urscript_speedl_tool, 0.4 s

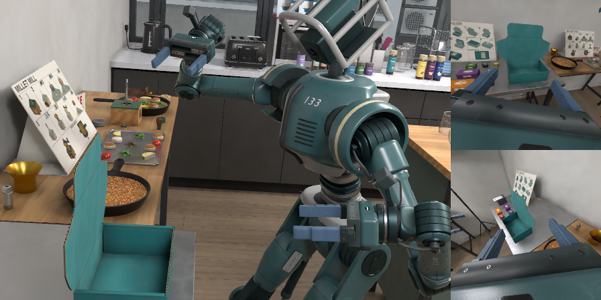R -108 234 1203, -40 37 -84, -91 -4 42, 91. L 168 399 763, -96 17 21, 24 15 96, 110. Base. Camera 621, 3 34 94, 100 -8 0

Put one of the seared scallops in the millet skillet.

speedl(in_tool([-0.180, 0.140, -0.070, -0.50, -0.29, 0.27]), a=5) # right
rq_move(140) # right
speedl(in_tool([0.000, 0.000, 0.000, 0.00, 0.00, 0.00]), a=5) # left
rq_move(0) # left
set_base([0.000, 0.000, 0.000])
